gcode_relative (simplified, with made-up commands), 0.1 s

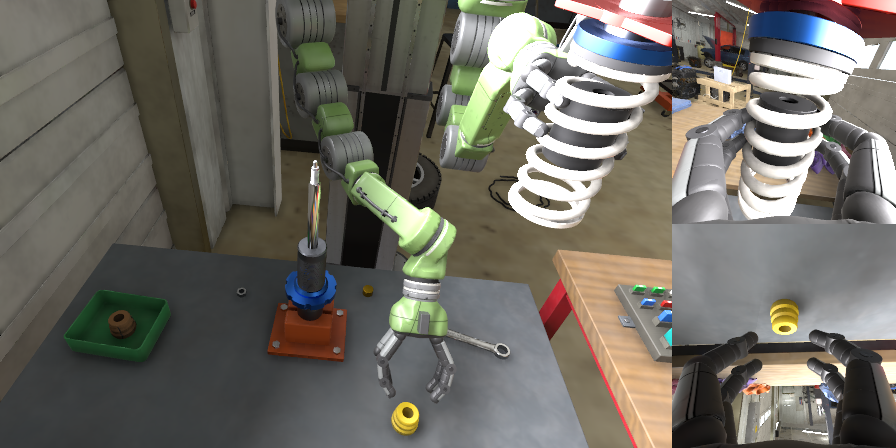R 714 130 87, 63 5 -77, -8 100 0, 56, tips 18 -36 146, 18 36 147, -18 36 147, -18 -35 146. L 636 227 541, 100 8 0, 8 -98 18, 56, tips 17 37 145, 18 -35 146, -18 -51 147, -18 39 145. Base. Camera 1073 21 726, -75 -8 -65, -16 98 6

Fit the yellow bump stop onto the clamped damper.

T1 G91 G1 X7.1 Y0.5 Z-8.5 A0.0 B0.0 C0.0 S56.5
T2 G91 G1 X0.0 Y0.0 Z0.0 A0.0 B0.0 C0.0 S41.0
